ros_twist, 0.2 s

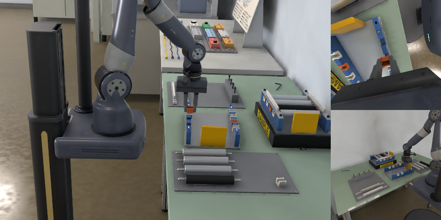R 341 83 97, 0 0 -100, -100 6 0, 22. Base. Camera 181 -1448 756, 4 92 -40, 100 -3 4

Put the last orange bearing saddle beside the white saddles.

twist: {linear: {x: -0.012, y: 0.020, z: -0.073}, angular: {x: -0.01, y: 0.01, z: -0.02}}
gripper: {position: 0.000}
cmd_vel: {linear: {x: 0.000, y: 0.000}, angular: {z: 0.00}}
